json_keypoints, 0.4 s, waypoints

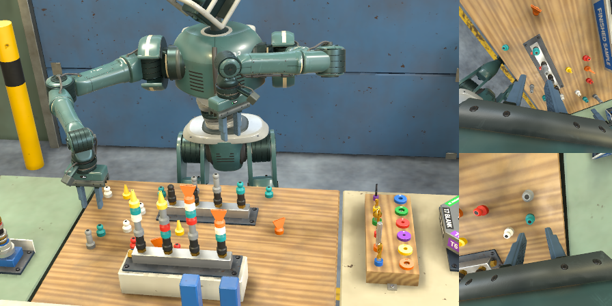R 522 -341 106, -1 -1 -100, -10 -100 1, 36. L 429 61 275, 1 -1 -100, 67 -74 1, 36. Base. Camera 2057 207 1179, -86 -8 -51, -6 100 -6
{"right": {"points": [522.7, -340.0, 226.3, 524.6, -312.8, 106.0, 519.2, -369.0, 106.5]}, "left": {"points": [428.2, 61.8, 394.7, 447.8, 40.1, 275.1, 410.4, 81.3, 274.4]}, "base": [0.0, 0.0, 0.000]}

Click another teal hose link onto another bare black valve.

{"right": {"points": [522.7, -339.4, 226.8, 524.7, -312.3, 106.5, 519.3, -368.5, 107.0]}, "left": {"points": [370.9, 141.7, 295.0, 390.1, 120.3, 175.2, 352.6, 161.4, 174.8]}, "base": [0.0, 0.1, 0.000]}
